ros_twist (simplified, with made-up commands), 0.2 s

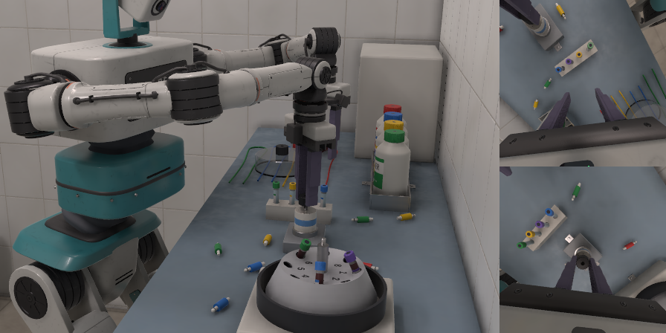R 428 120 107, 0 0 -100, 82 -57 0, 30. L 360 333 143, 0 0 -100, -99 15 0, 62. Base. Camera 960 -1063 589, -47 83 -31, 87 49 1

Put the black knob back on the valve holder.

right_twist: {linear: {x: 0.002, y: -0.003, z: -0.031}, angular: {x: 0.00, y: 0.00, z: 0.00}}
right_gripper: {position: 0.000}
left_twist: {linear: {x: 0.000, y: 0.000, z: 0.000}, angular: {x: 0.00, y: 0.00, z: 0.00}}
left_gripper: {position: 0.062}
cmd_vel: {linear: {x: 0.000, y: 0.000}, angular: {z: 0.00}}
